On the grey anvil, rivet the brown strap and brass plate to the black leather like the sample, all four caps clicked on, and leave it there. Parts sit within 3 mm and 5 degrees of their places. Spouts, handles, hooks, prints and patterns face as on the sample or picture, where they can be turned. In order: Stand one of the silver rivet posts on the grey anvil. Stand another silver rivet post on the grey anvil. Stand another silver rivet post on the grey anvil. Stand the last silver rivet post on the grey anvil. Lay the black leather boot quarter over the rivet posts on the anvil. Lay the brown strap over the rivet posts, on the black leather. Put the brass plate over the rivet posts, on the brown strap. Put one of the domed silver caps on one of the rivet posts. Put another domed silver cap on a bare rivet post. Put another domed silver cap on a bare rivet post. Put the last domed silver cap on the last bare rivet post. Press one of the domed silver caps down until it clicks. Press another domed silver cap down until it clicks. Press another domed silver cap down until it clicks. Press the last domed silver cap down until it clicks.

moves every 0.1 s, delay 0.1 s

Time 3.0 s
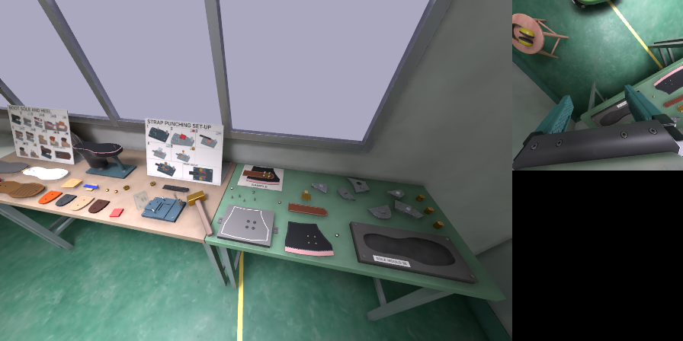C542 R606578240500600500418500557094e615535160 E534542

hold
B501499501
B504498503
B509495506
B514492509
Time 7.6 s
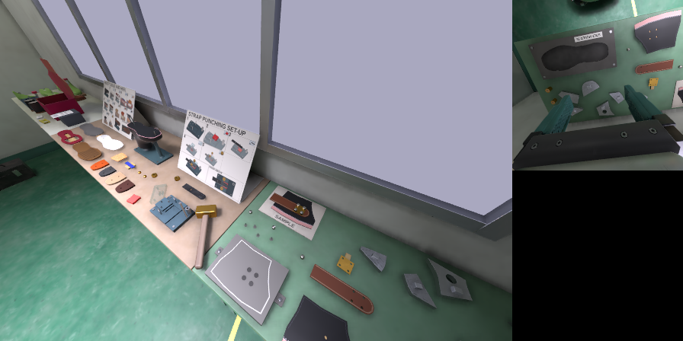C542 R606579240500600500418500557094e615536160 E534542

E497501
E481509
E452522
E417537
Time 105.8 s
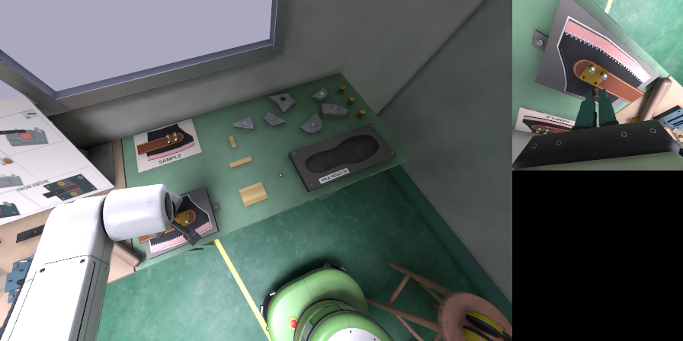C567 R440623270471595512460500408011e474541186 E478567

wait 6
R501504500
R501508500
R500510500
R500507500
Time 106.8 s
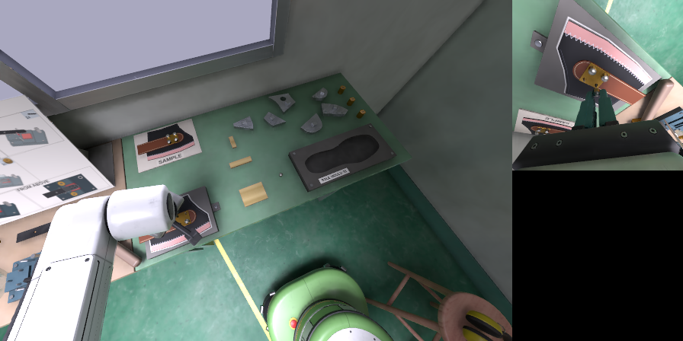C567 R440625270472595512460500408011e474542187 E478567

R500505500
R500503500
R500503500
R500503500
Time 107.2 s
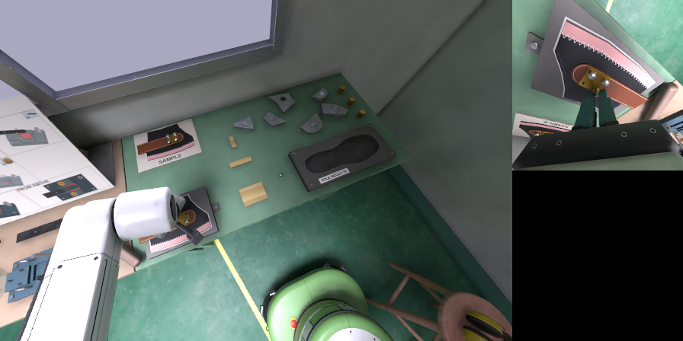C567 R440628270472595512460500408011e475544187 E478567

hold
hold
R500501500500500500510
R500501500500500500509
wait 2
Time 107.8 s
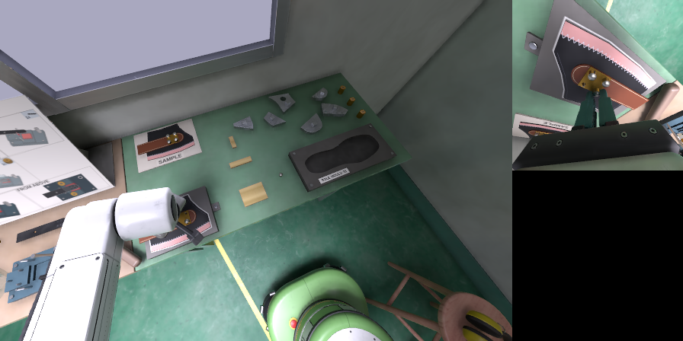C567 R440628270472595512460500408013e475544187 E478567

hold
hold
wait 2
R501492500
R505484502e498488498
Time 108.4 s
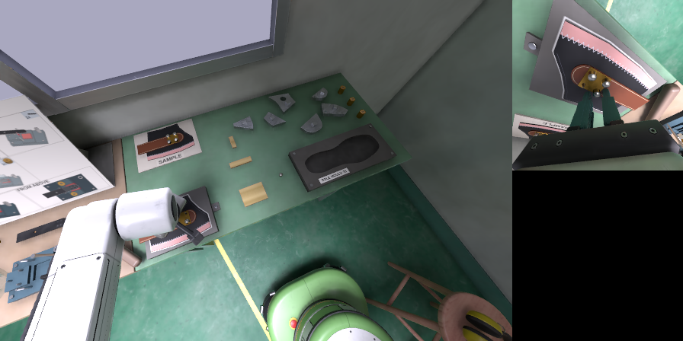C567 R440629270472595512460500408020e475545187 E478567

R518479508500505500500e497485500
R533480516500510500500e496487503
R545488521500513500500e496495506
R550496524500514500500e494499510
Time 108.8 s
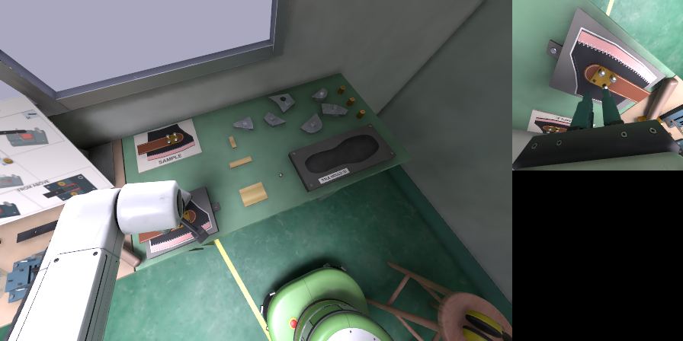C567 R447621273472595514454500411020e474540187 E478567

R552500524500515500500
R553500525500515500500
R553500525500515499500
R553500524500515499500e492508529
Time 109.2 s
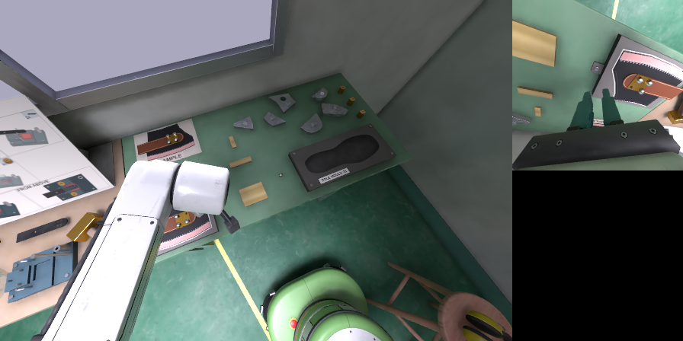C567 R468620283476595520437500423020e471541193 E478567

R553500524500514500500e490506533
R553500524500514500500
R553499525500515500500
R553499525500515500500
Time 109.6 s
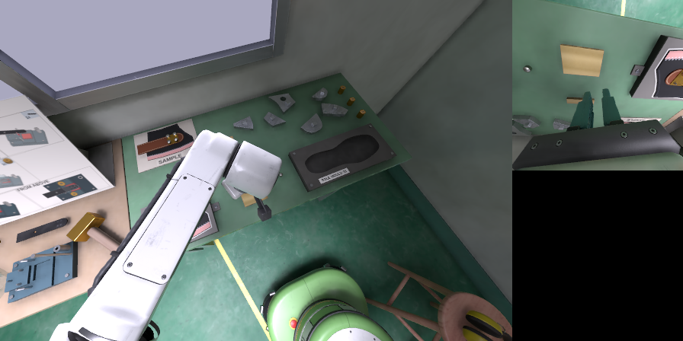C567 R493620295481595525420500440020e467546211 E478567

R553500524500515500500e497512549
R551501523500514500500e499512550
R542507518500512500500e503514541
R530513514500509499500e505514529
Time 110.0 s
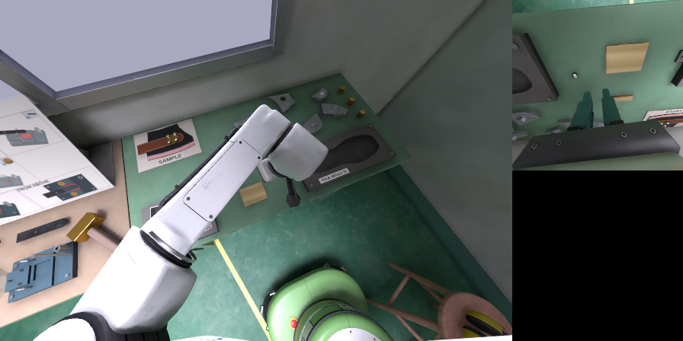C567 R512620303486595528410500455020e466550226 E478567

R516517507
R507517503
R502511500
hold
